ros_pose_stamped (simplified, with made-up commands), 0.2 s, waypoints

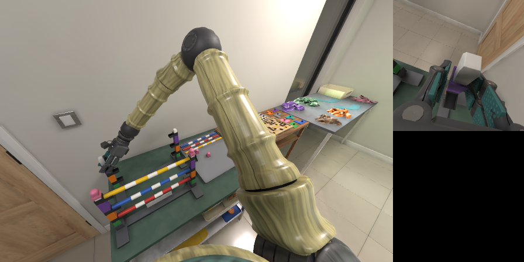R 734 126 220, -8 70 -71, 99 11 0, 38. Base. Camera 126 -45 744, 71 -42 -57, -51 -86 0
pose: {position: {x: 0.7341, y: 0.1259, z: 0.2201}, orientation: {x: -0.617, y: -0.688, z: -0.256, w: 0.285}}
gripper: {position: 0.0383}
base: {forward: 0.0000, left: 0.0000, turn_left: 0.000}

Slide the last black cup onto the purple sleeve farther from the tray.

pose: {position: {x: 0.7336, y: 0.1243, z: 0.2216}, orientation: {x: -0.617, y: -0.688, z: -0.256, w: 0.284}}
base: {forward: 0.0001, left: 0.0000, turn_left: 0.000}
